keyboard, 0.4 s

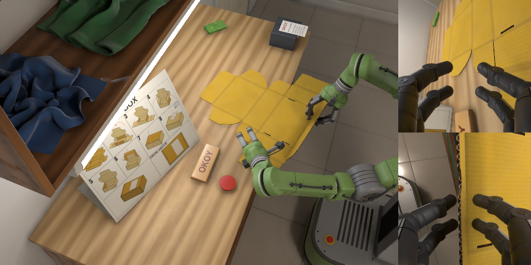R 433 1097 872, -40 91 -14, -80 -26 54, 19, tips 18 -17 146, 18 18 146, -18 17 147, -18 -17 146. L 172 1046 739, -11 43 89, 50 80 -33, 30, tips 18 23 146, 18 -23 147, -18 -23 147, -18 23 147. Base. Camera 1999, 0 81 59, 100 0 0

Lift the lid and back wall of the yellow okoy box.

R> x14 thumb 0 6 0 index 0 -4 0 middle 0 -6 0 ring 0 6 0 L> a25 r3 w11 i9 q18 l31 x2 thumb 0 -1 0 middle 0 1 0 ring 0 -1 0
